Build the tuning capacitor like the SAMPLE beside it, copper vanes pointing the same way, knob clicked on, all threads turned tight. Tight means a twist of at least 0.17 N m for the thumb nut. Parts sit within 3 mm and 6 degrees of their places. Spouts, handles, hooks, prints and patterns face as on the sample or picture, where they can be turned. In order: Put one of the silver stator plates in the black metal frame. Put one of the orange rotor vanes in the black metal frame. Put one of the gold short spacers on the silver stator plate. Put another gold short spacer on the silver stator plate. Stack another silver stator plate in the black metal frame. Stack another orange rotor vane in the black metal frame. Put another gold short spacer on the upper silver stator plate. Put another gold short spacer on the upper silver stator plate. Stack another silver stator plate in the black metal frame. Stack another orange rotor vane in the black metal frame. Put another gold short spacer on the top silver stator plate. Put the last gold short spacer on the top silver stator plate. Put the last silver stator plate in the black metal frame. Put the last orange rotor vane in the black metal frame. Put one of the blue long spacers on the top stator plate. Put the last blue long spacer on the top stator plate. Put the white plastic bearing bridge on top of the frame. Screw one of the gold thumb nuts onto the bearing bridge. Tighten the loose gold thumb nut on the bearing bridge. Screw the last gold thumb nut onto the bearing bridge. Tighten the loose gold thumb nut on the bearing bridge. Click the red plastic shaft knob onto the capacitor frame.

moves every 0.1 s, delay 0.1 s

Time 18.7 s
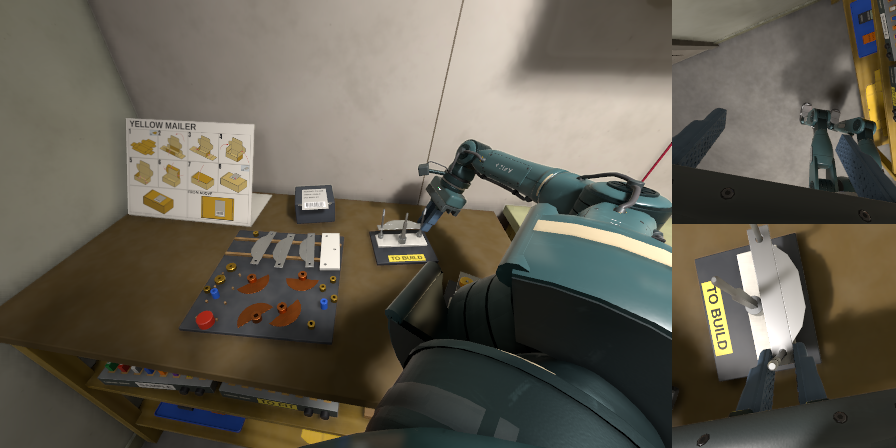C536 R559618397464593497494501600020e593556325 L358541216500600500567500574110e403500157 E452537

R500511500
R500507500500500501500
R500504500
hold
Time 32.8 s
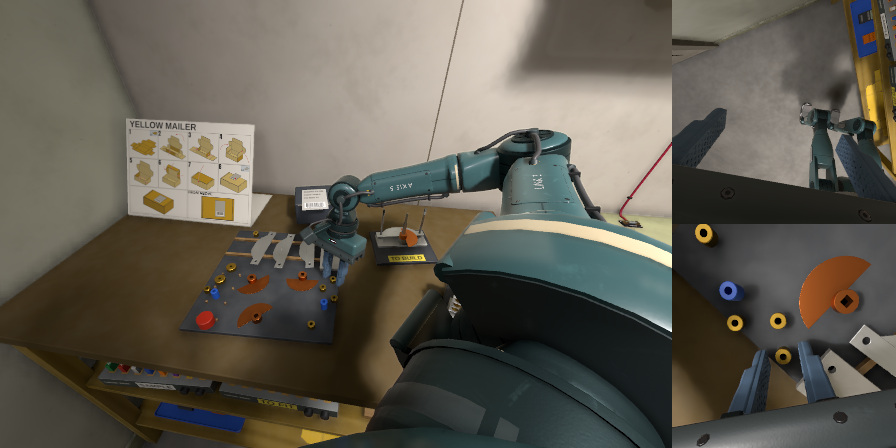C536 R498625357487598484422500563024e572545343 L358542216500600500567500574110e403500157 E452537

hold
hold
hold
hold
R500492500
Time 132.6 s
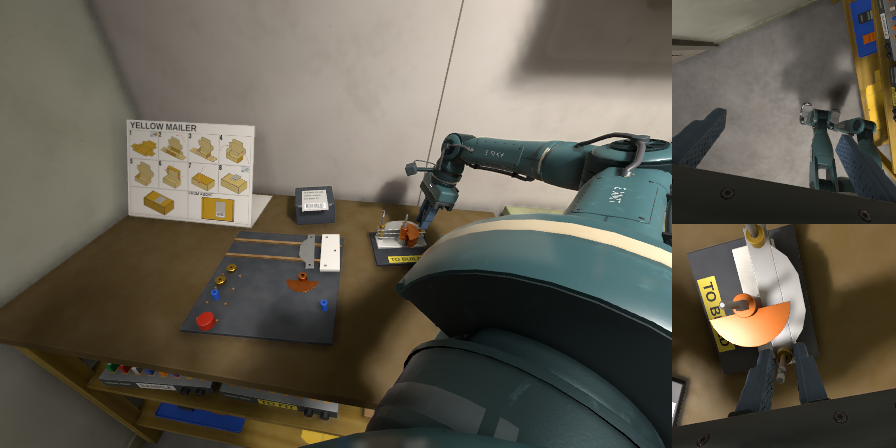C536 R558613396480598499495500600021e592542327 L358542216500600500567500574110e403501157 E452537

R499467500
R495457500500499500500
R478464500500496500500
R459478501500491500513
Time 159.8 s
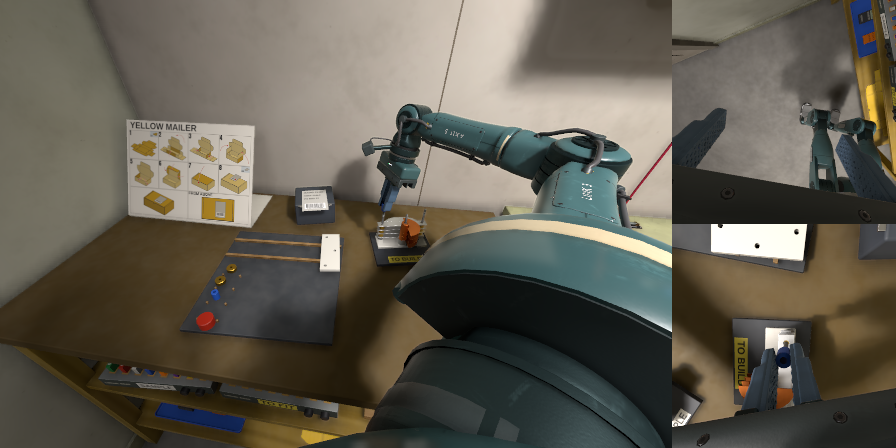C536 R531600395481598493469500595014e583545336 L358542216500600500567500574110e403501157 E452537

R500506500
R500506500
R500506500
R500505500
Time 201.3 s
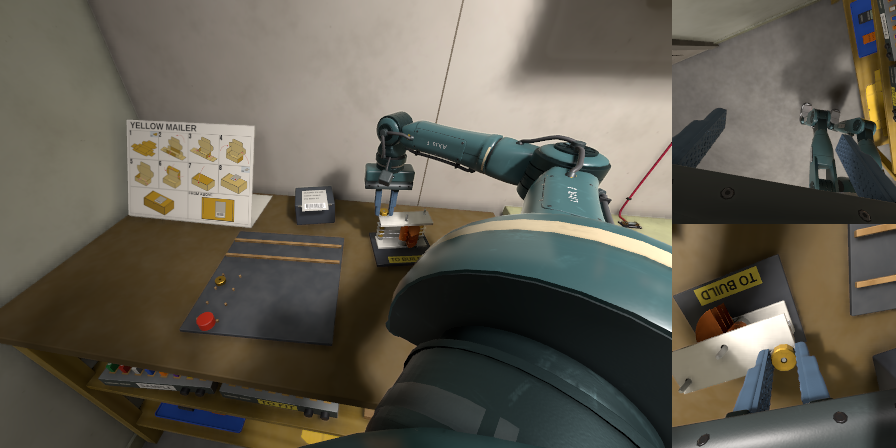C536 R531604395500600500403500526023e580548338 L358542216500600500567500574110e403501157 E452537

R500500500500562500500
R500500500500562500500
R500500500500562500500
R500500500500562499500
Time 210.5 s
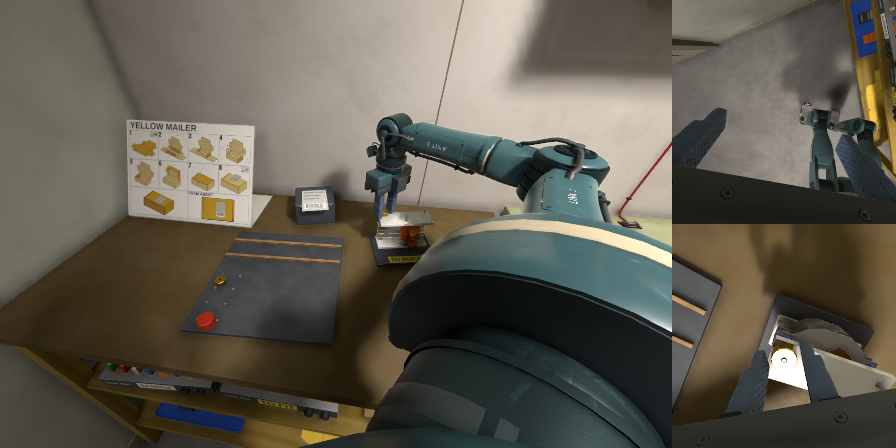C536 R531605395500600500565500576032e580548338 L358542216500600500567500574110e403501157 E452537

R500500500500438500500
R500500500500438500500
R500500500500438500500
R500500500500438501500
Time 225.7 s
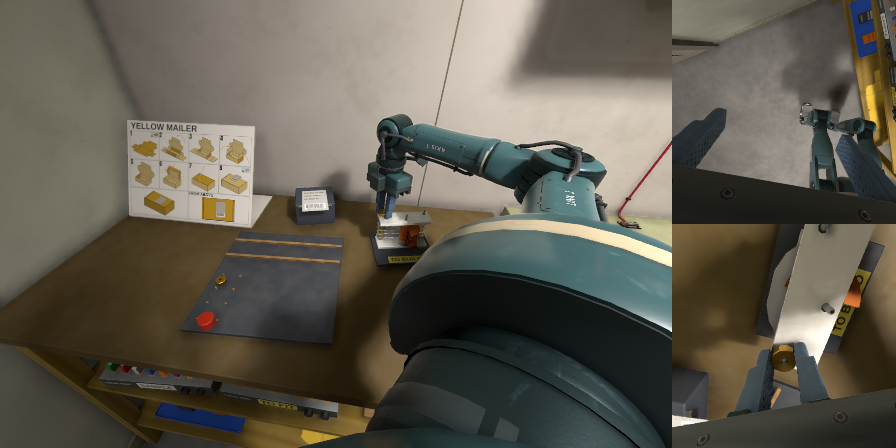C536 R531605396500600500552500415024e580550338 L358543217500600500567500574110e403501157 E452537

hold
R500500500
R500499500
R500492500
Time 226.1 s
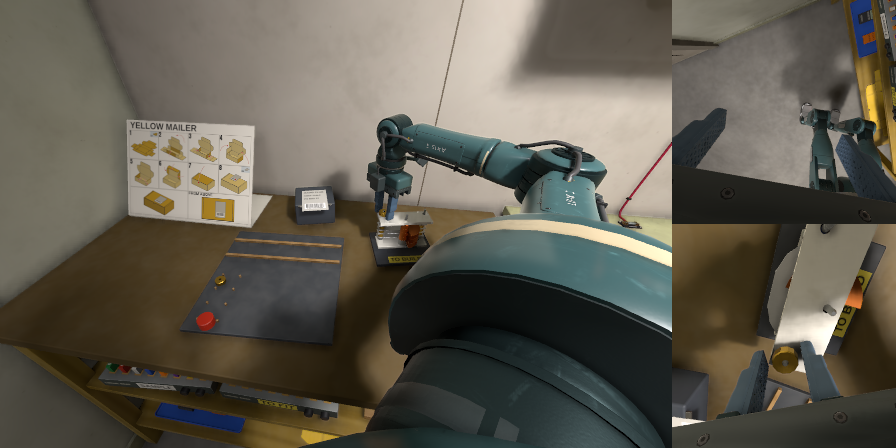C536 R531605395500600500552500415034e580550338 L358542216500600500567500574110e403501157 E452537

R497484499
R485479494500499500500
R470480489500497500503
R458489484500494500500
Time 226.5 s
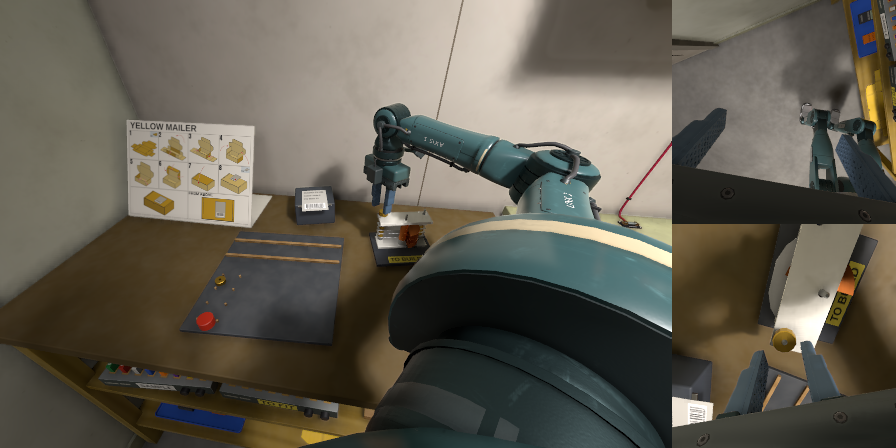C536 R525598393500600500554500416037e577553340 L358542216500600500567500574110e402501157 E452537

R451498481500490500500
R449504480500485500500
R449507480500482500500e469515512
R450509480500480500500e469506512
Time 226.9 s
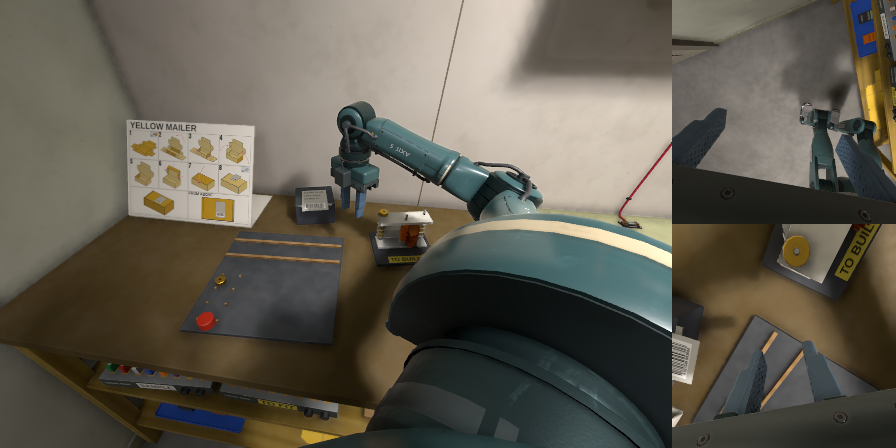C536 R504598385500600500569500428037e564563345 L358542216500600500567500574110e403501157 E452537

R450509481500479500500e467506511
R450509481500479500500e466505510
R450510480500479500500e465505508
R449509480500479501500e463502507
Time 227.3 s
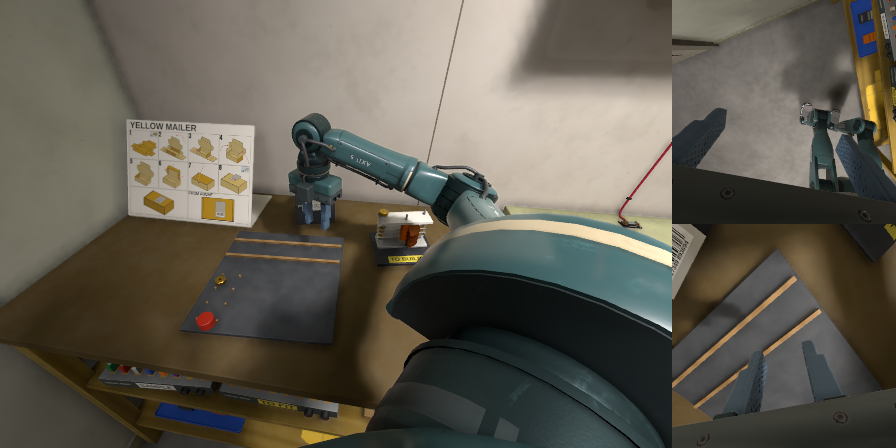C536 R482602377501600501588500453037e550565349 L358542216500600500567500574110e403501157 E452537

R450510480499480501500e461503505
R450510481500480500500
R450510481500479500500
R450510481500479500500
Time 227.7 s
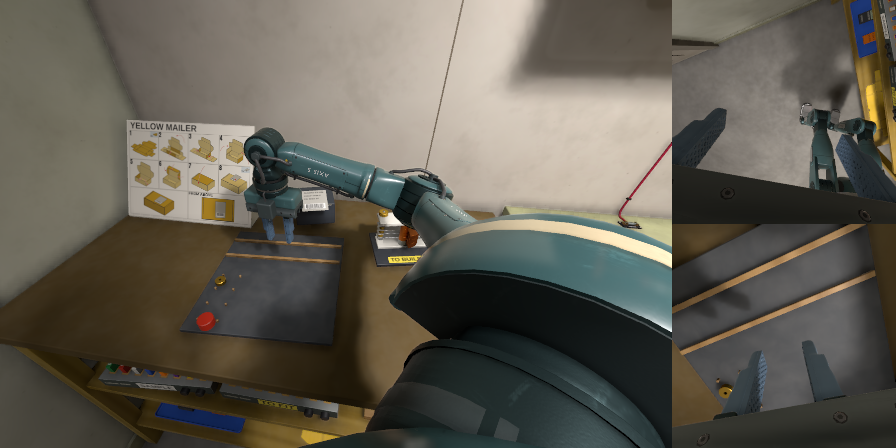C536 R461606369501600500598499482037e532567351 L358543216500600500567500574110e403501157 E452537

R451512481500480501500
R451514481500483501500
R452516481500486500500
R459518484500491500500
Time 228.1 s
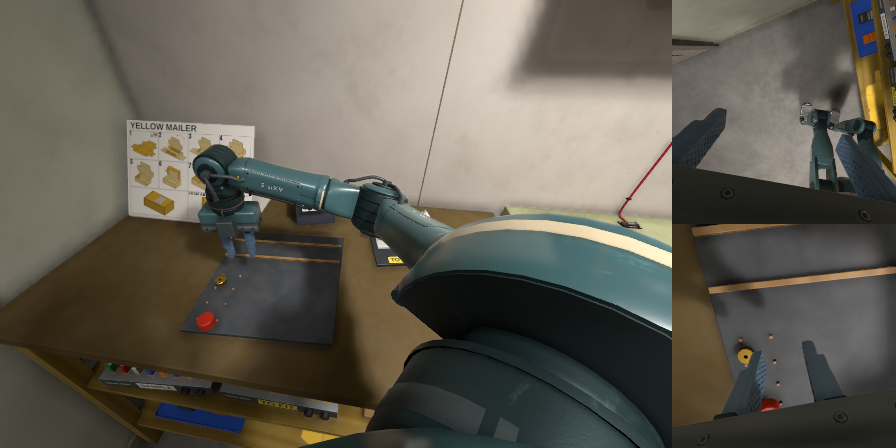C536 R440612361501600500600499507037e513569348 L358542216500600500567500574110e403501157 E452537

R468519487
R481516493500499501500
R491512497
R498507499
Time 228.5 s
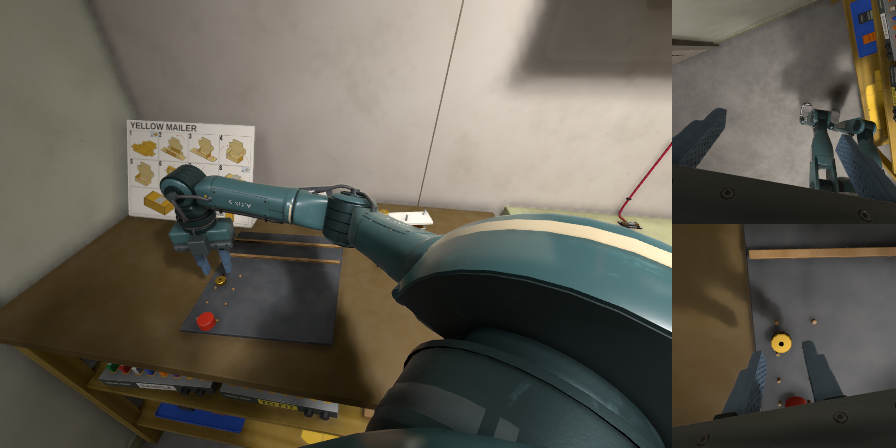C536 R431618357501600500599499511037e505571344 L358543216500600500567500574110e403501157 E452537

R499503499
hold
hold
R500504500
R500508500
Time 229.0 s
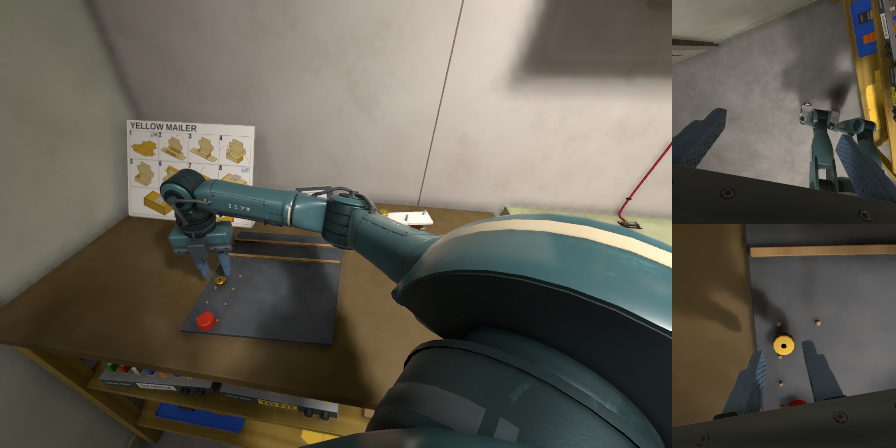C536 R431619357500600500599500511037e505571344 L358543216500600500567500574110e403501157 E452537

R500511500
R500512500
R500511500
R500510500
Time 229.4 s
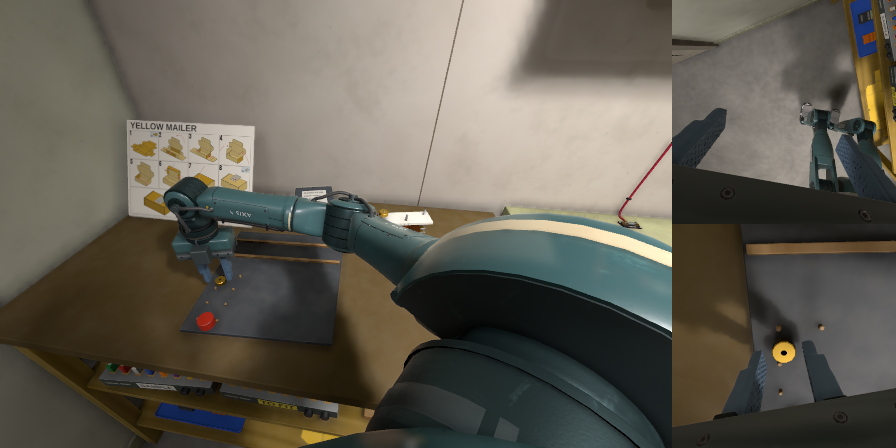C536 R431624357500600500599500511037e505573343 L358543216500600500567500574110e403501157 E452537

R500508500
R500506500
R500503500
hold
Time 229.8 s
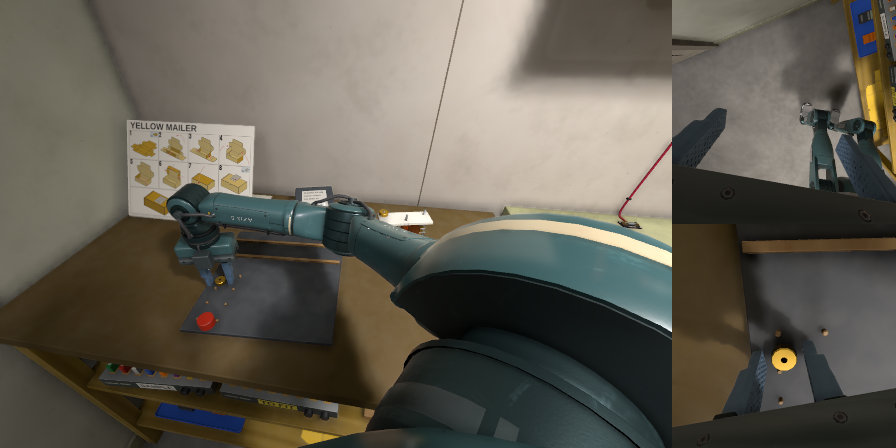C536 R431627357500600500599500511037e505574343 L358543216500600500567500574110e403501157 E452537

R500500500501500500476
hold
hold
hold
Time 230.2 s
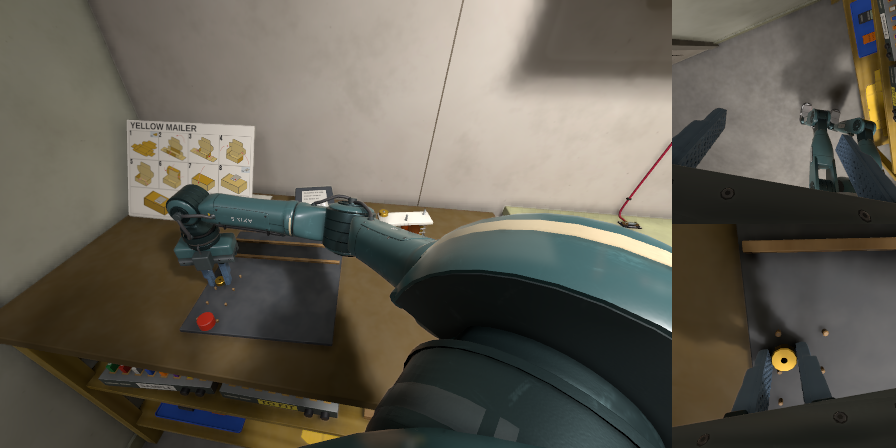C536 R431627357500600501599500511023e505574343 L358543216500600500567500574110e403501157 E452537

hold
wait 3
R500492500
R503483501
R514474505500499500500
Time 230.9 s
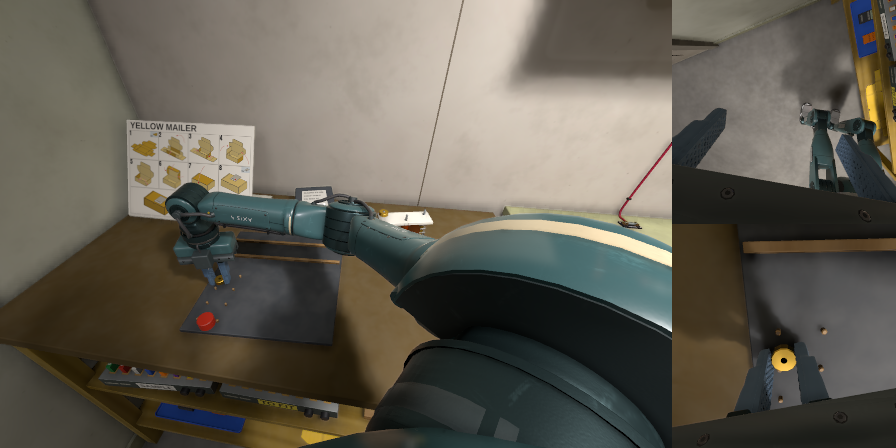C536 R431623357500600501599500511022e505573343 L358543216500600500567500574110e403501157 E452537

R528470509500497500500
R540472513500491500500
R547478515500486500500
R551485516499480499500
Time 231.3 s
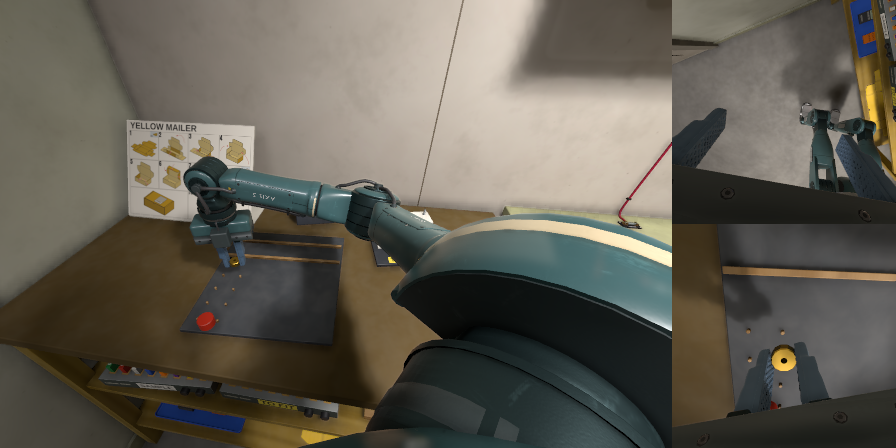C536 R446612362500600502597500523022e520569349 L358543216500600500567500574110e403501157 E452537

R552488517499474499500
R552490517499471500500
R552490516500470500500
R552491516500469500500
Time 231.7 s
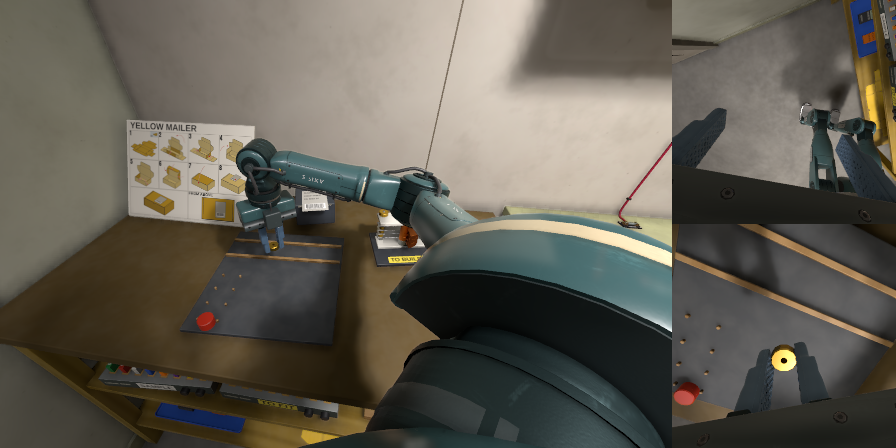C536 R468608369499600501581500559022e541564351 L358543216500600500567500574110e403501157 E452537

R552492516500469499500
R552492517500469499500
R552492517500469500500
R552491517500469500500
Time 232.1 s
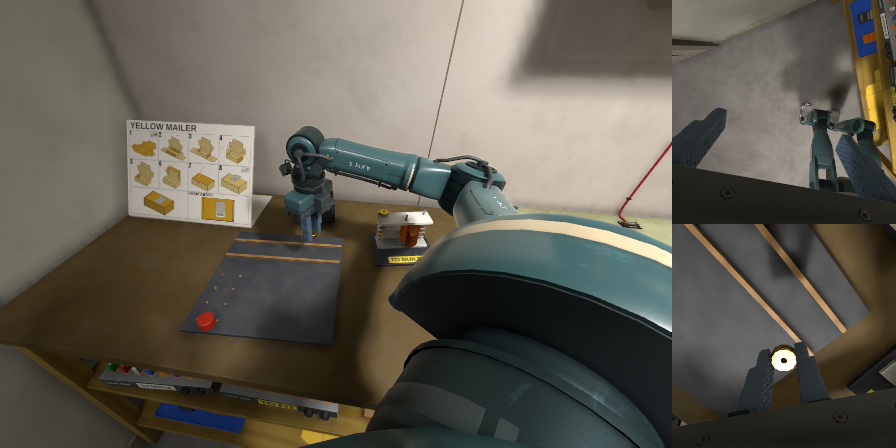C536 R490604376500600501547500588022e560558348 L358543216500600500567500574110e403501157 E452537

R552492516500469500500
R552491517500469500500
R552492517500469500500
R553492517500469499500
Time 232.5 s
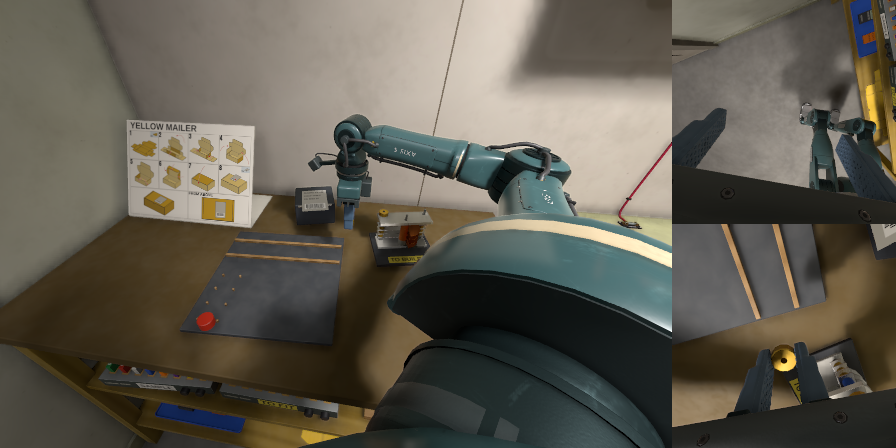C536 R513601383499600500505500600022e576550341 L358543216500600500567500574110e403501157 E452537

R553492517500469499500
R552492517500470500500
R552493516500472500500
R552494516500476499500
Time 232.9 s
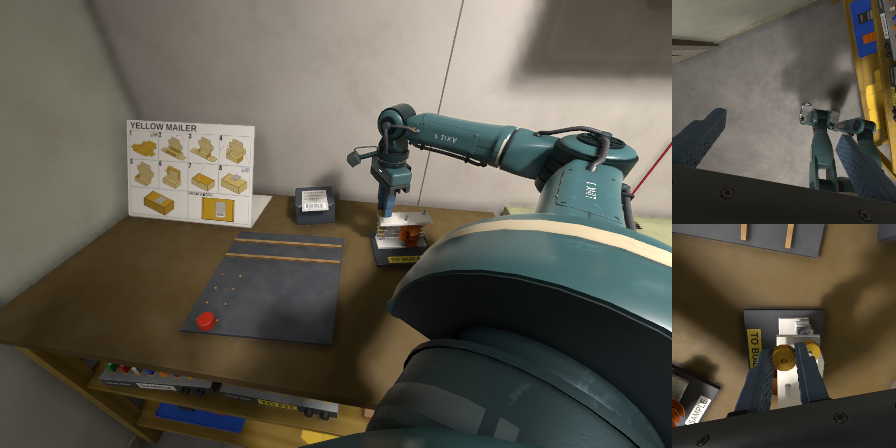C536 R535598390500600500463500593022e586542333 L358543216500600500567500574110e403501157 E452537

R552496517500481499500
R547499515500488500500
R539503512500494500500
R525506508
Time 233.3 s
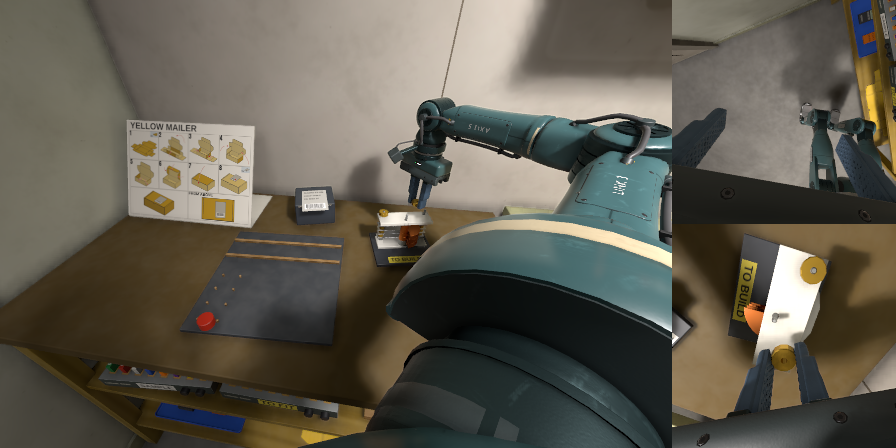C536 R555597396500600500446500584022e590538329 L358543216500600500567500574110e402501157 E452537

R513507505
R505505501
hold
R500500500
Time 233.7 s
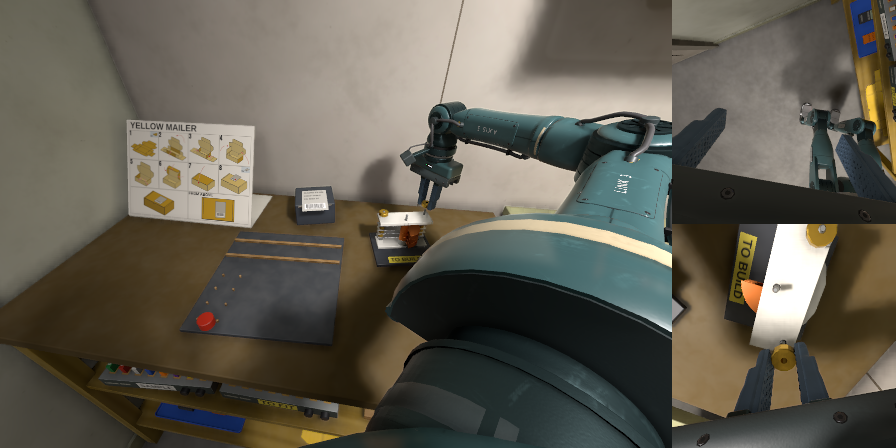C536 R559599397500600500446500584022e590537328 L358543216500600500567500574110e403501157 E452537

hold
hold
R499501499
R499502499
R499503499
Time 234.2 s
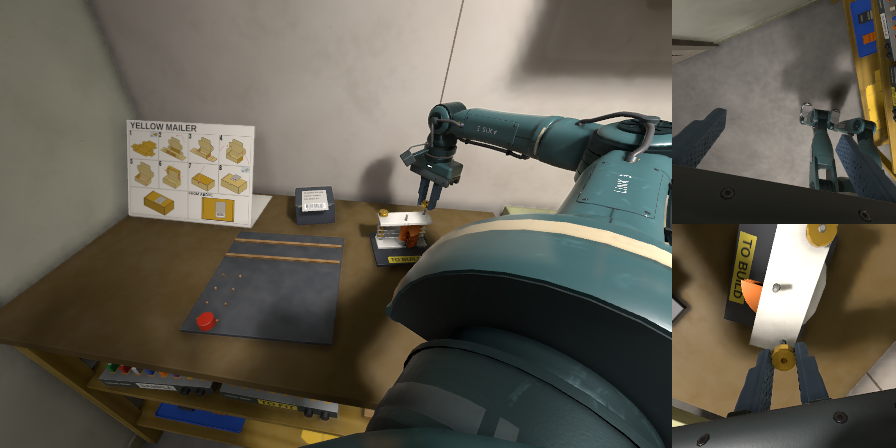C536 R558600397500600500446500584022e590537328 L358543216500600500567500574110e403501157 E452537

R500504500
R500505500
R500506500
R500505500
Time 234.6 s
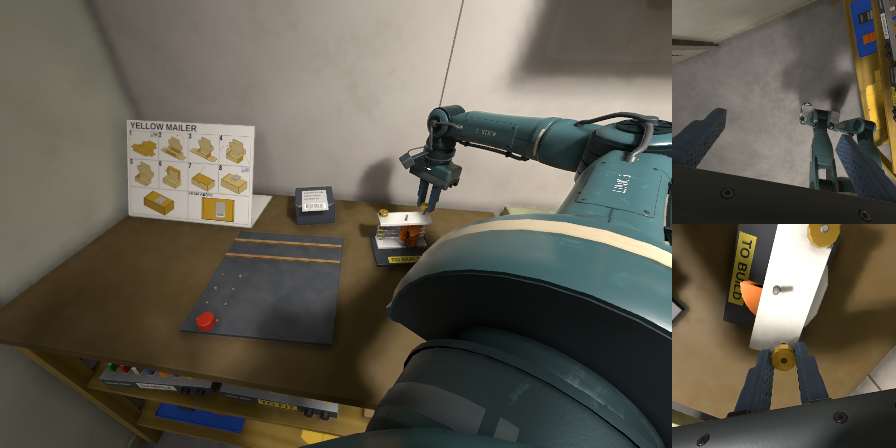C536 R558601396501600499446501584022e590537329 L358543216500600500567500574110e403501157 E452537

R500506500
R500505500
R500504500
hold
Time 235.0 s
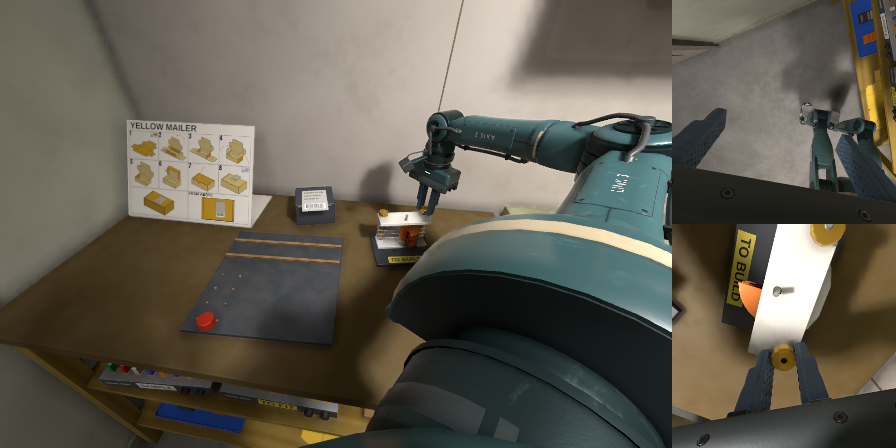C536 R558604396500600500446500584022e590537329 L358543216500600500567500574110e403501157 E452537

hold
R500500501500523500500
R500500501500546500500e500504501
R500500501500556500500
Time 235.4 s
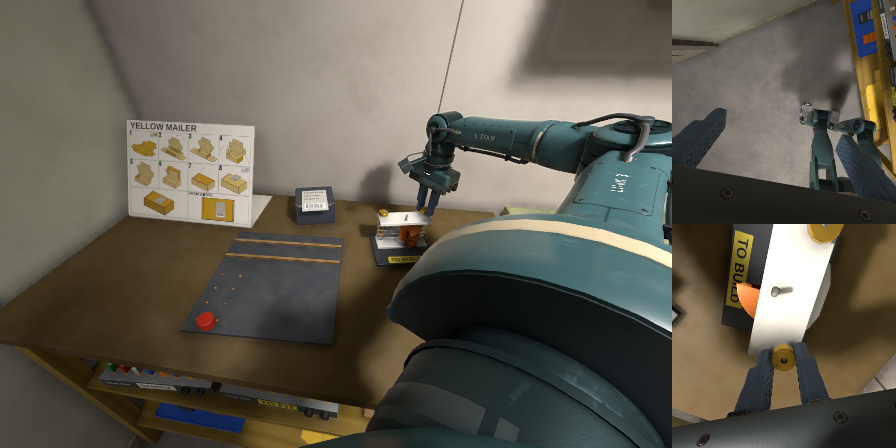C536 R558604396500600500465500594022e590538329 L358543216500600500567500574110e403501157 E452537

R500500501500557500500
R500500501500557500500
R500500501500557500500
R500500501500557500500
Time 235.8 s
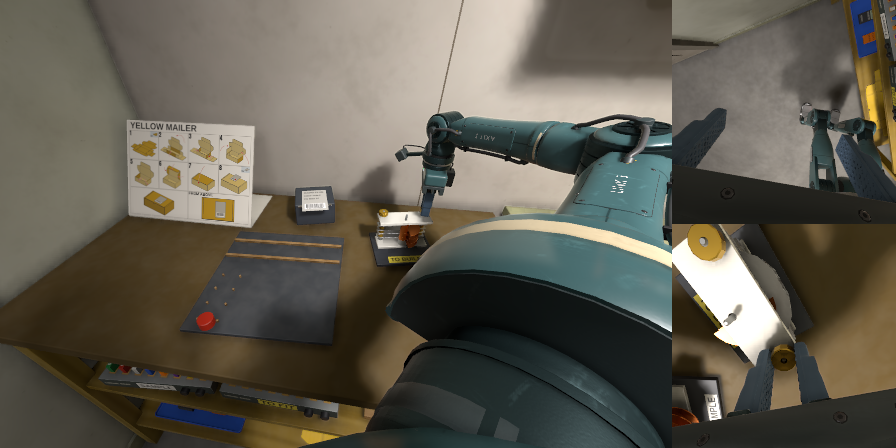C536 R558604397500600500544500590022e590538329 L358542216500600500567500574110e403501157 E452537

R500500500500558500500
R500500500500558500500
R500500500500557500500
R500500500499557500500e500502500
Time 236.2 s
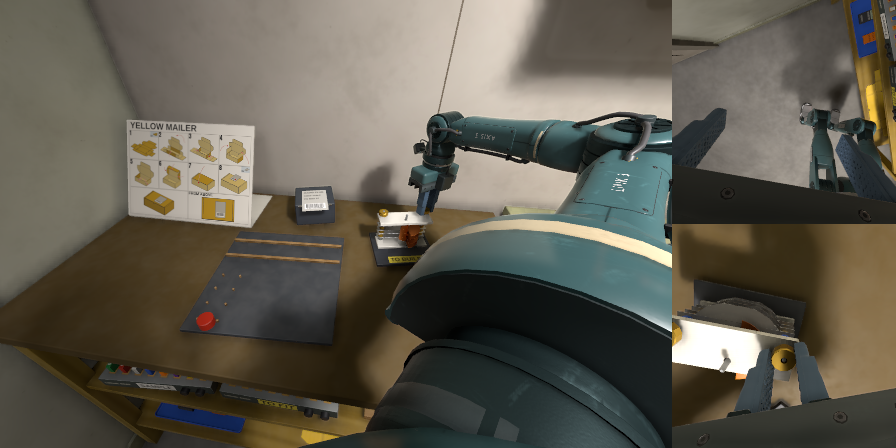C536 R559604396500600500596500528022e590537329 L358542216500600500567500574110e403501157 E452537

R500501500499557500500
R500501500500557500500
R500501500500557500500
R500501500500558500500
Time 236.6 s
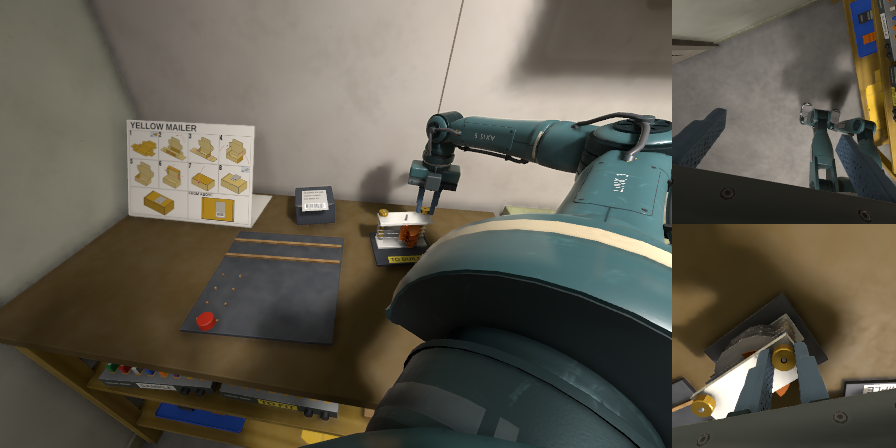C536 R559604396501600500586500448022e590537329 L358542216500600500567500574110e403501157 E452537

R500501500500558500500
R500501500500557500500e500503501
R500501500500557500500
R500501500500557500500
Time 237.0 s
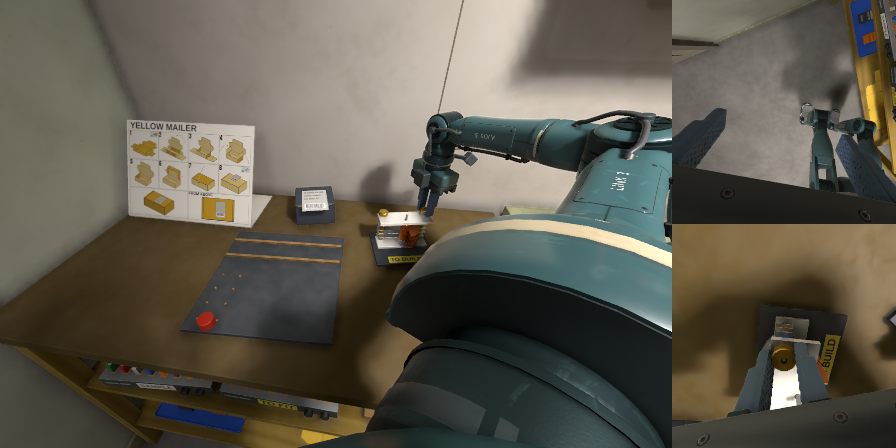C536 R559604396501600500519500402022e590537329 L358542216500600500567500574110e403501157 E452537

R500501500500553500500
R500501500500534500500
R500501501500514500500
hold
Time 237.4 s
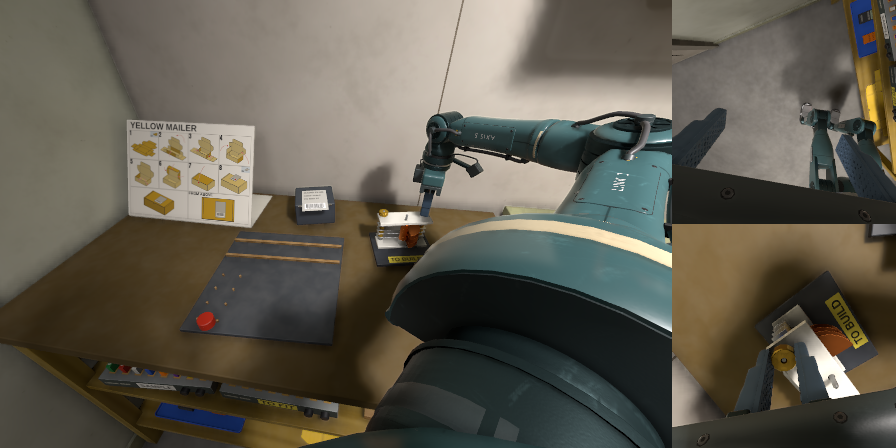C536 R559604396501600500460500409022e590537329 L358542216500600500567500574110e403501157 E452537

hold
R500500501500500500510
R500500501500496500500
R500500501500475500500
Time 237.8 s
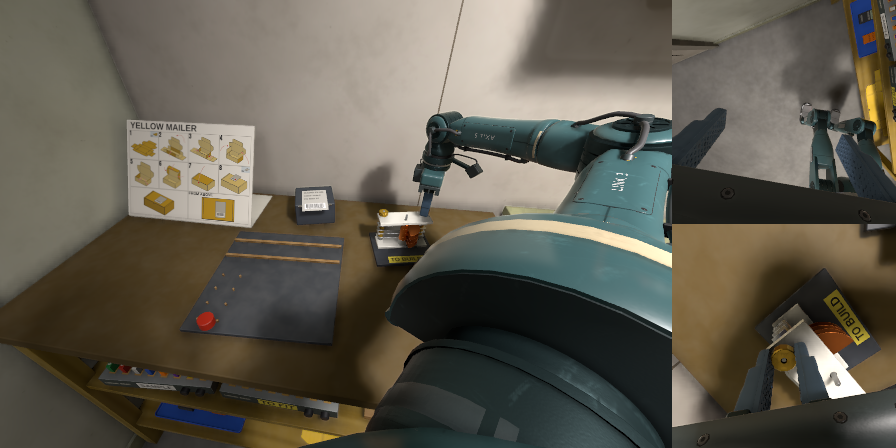C536 R559604397501600500459500409029e589537329 L358542216500600500567500574110e403501157 E452537

R500500500500452500500
R499500500500440500500
R499500500500438500500
R500500500500438500500
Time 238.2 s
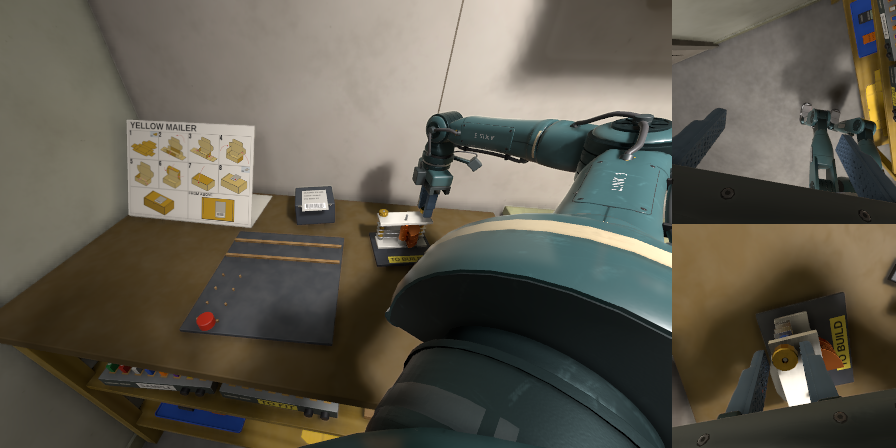C536 R558604397501600500525500403032e589537329 L358542216500600500567500574110e403501157 E452537

R500500499500438500500
R500500500500438500500e501502499
R500500500500438500500
R500500500500438500500
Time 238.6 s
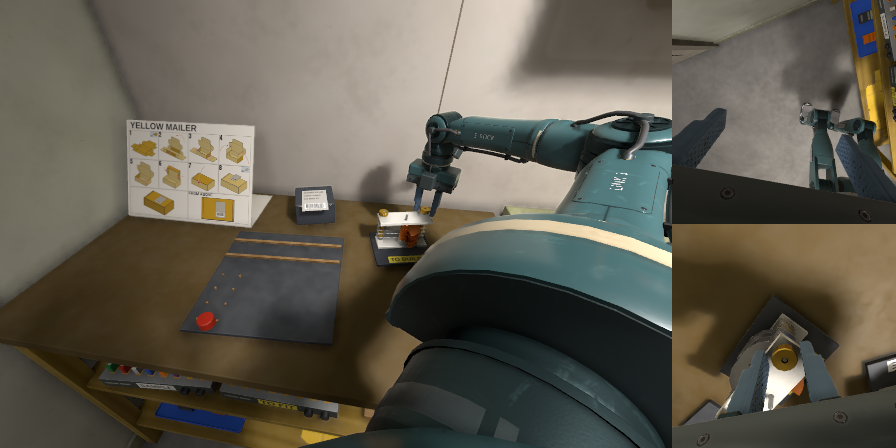C536 R558604397501600500591499460032e589537329 L358542216500600500567500574110e403501157 E452537

R500499500500438500500
R500499500500438500500
R501500500500438500500
R501501500500438500500
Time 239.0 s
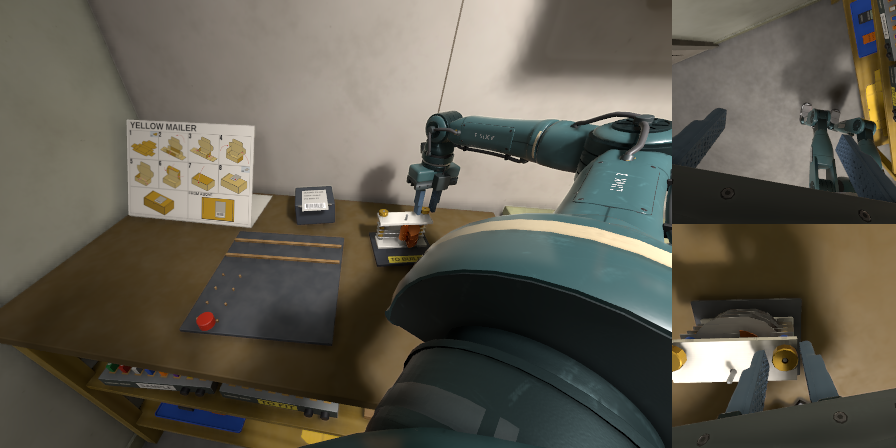C536 R558604396501600500589499546032e590537329 L358542216500600500567500574110e403501157 E452537

R500500500500438500500e501504500
R500500500499438500500
R499500500500438500500
R500500500500438500500
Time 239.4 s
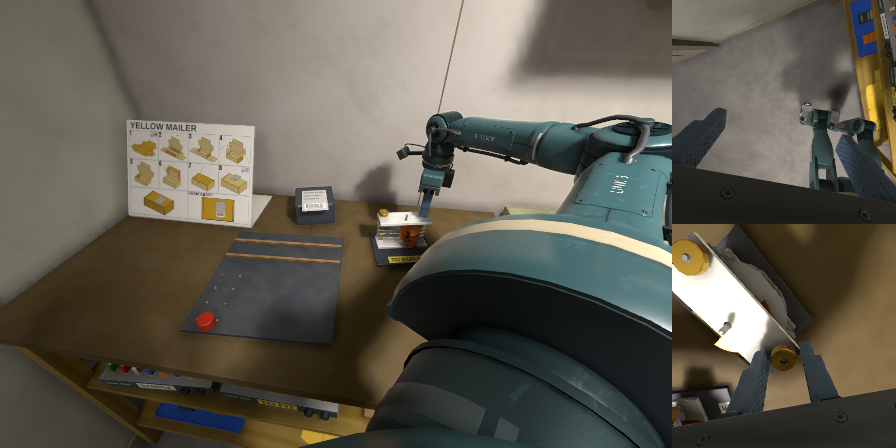C536 R558604397501600500519500598032e590538329 L358542216500600500567500574110e403501157 E452537

R500499500500438500500
R500500500499438500500
R500501500500438500500
R500500500500438500500
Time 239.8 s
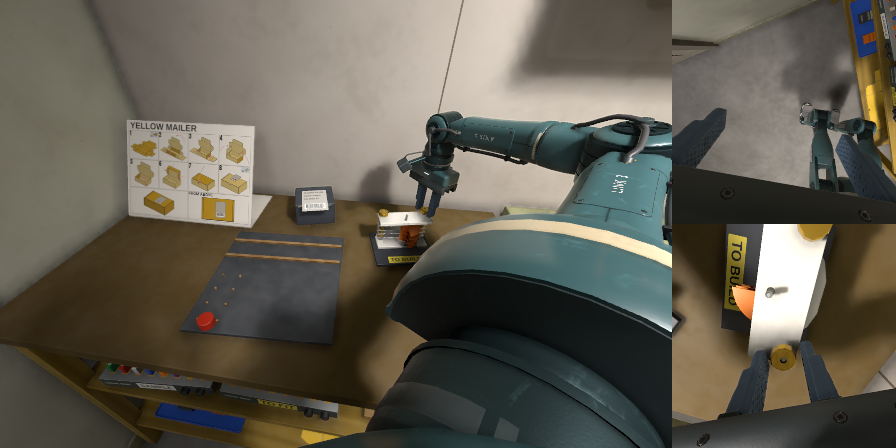C536 R558604397501600500435501576032e590538329 L358543216500600500567500574110e403501157 E452537

R500499500500442500481
R500500500500463500500
hold
R500501500500498500500
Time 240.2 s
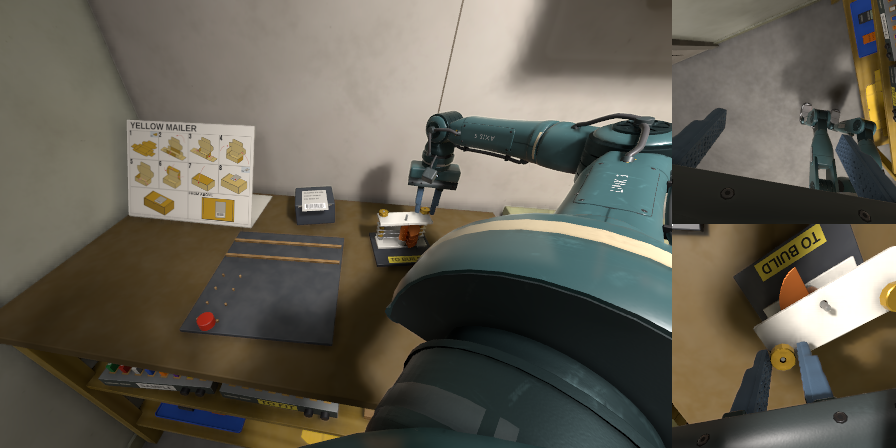C536 R559604397501600500402501520024e590537329 L358542216500600500567500574110e403501157 E452537

R500501500500504500500
R500501500500525500500
R500501500500548500500e500504501
R500501500500559500500
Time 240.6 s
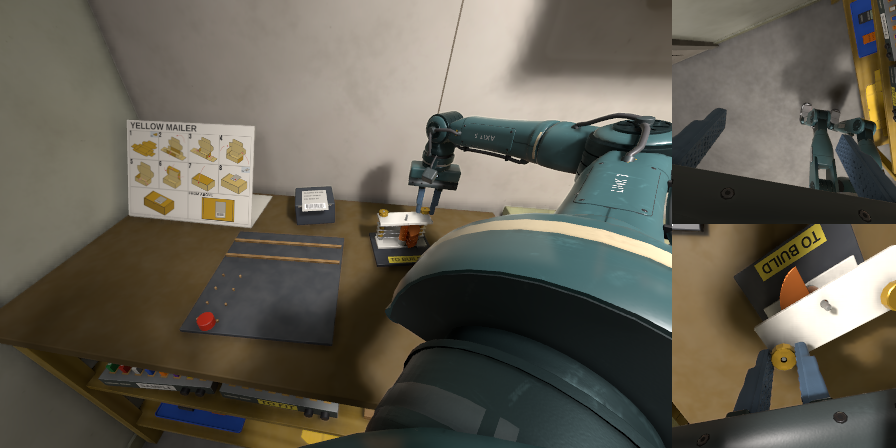C536 R559604397501600500409501542023e590538329 L358543216500600500567500574110e403501157 E452537

R499501500500561500500
R499501500500562500500
R499501500500562500500
R499501500500562500500
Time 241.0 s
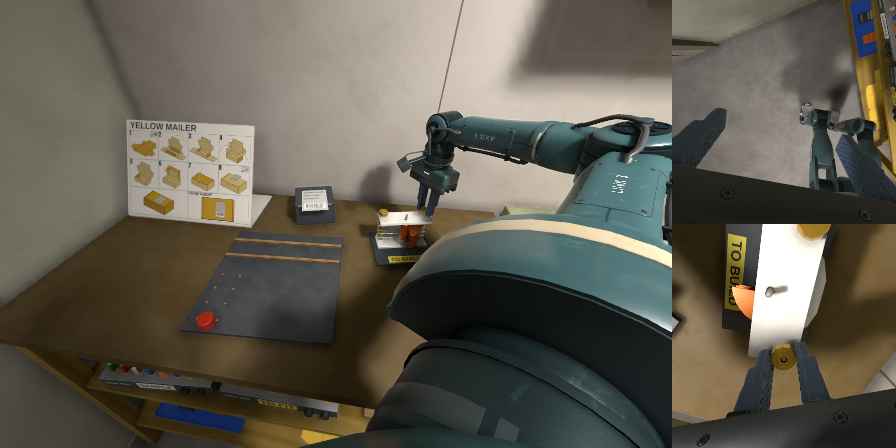C536 R558604397501600500475500597023e590538329 L358542216500600500567500574110e403501157 E452537

R500501500500562500500
R499501501500562500500
R499501501500562500500
R499501501500562500500e500501500
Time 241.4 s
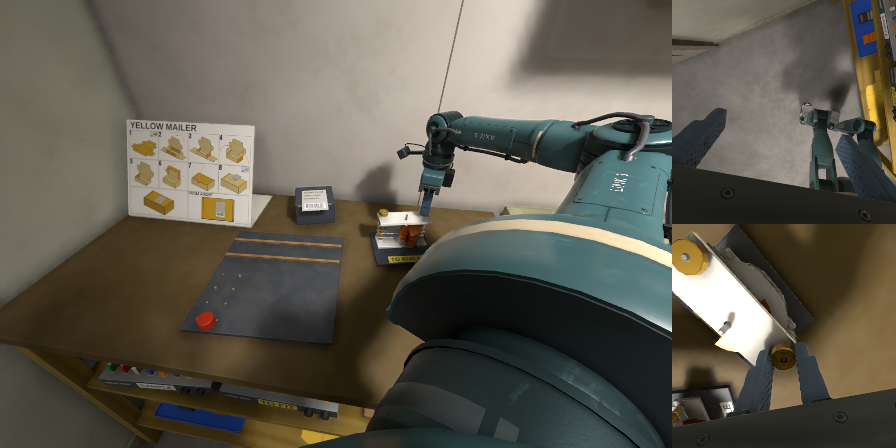C536 R559604396501600499560500580023e589537329 L358542216500600500567500574110e403501157 E452537

R499501501500563500500
R500501501500562500500
R500501501500562500500
R500501501500562500500e501502499
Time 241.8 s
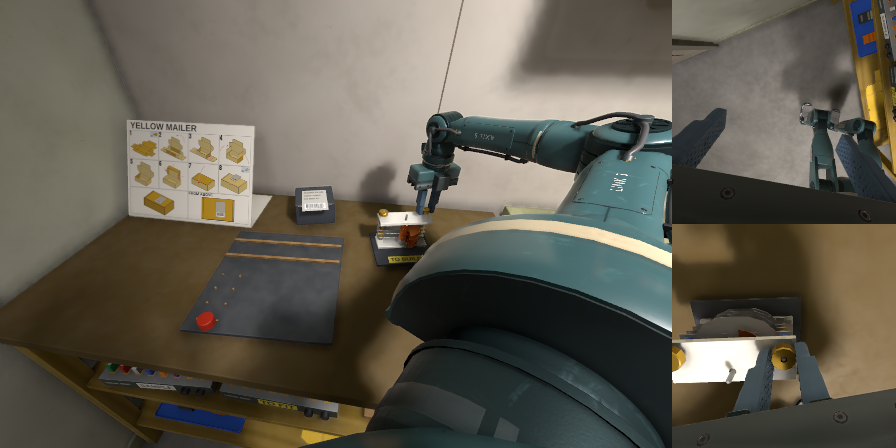C536 R558604396500600499600500502023e589537329 L358542216500600500567500574110e403501157 E452537

R500501501500562500500
R500501501500563500500
R500501501500562499500
R500501501500562499500
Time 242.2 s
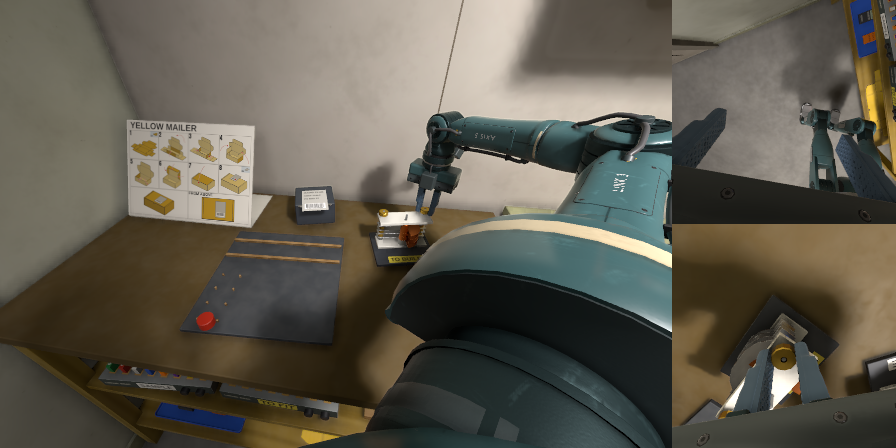C536 R558604396500600500564500423023e590537329 L358542216500600500567500574110e403501157 E452537

R500501501500562500500
R500501501500562500500
R500500501500558500500e500503501
R500500500500537500500
